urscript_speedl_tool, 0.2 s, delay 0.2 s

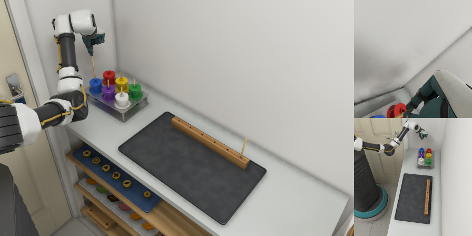R -310 713 1165, -2 100 7, 1 -7 100, 0, tips 16 36 124, 17 51 125, 6 45 63, -10 43 56, -22 42 51. Base. Camera 1815, 3 67 74, 100 -5 0

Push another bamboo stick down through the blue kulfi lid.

speedl(in_tool([0.002, -0.002, 0.026, 0.00, 0.00, 0.00]), a=5)
rq_move(255)
set_thumb([0.000, 0.000, 0.000])
set_index([0.000, 0.000, 0.000])
set_middle([0.000, 0.000, 0.000])
set_ring([0.000, 0.000, 0.000])
set_little([0.000, 0.000, 0.000])
set_base([0.000, 0.000, 0.00])
